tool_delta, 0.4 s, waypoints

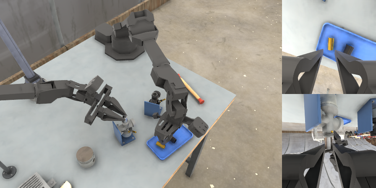R -67 626 449, 89 32 -33, 34 1 94, 15. L 76 697 397, -12 97 -20, 53 24 81, 25. Camera 748, -1 75 66, 100 1 0

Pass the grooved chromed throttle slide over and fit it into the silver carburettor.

R504500501500499500490 L501500500500500501500
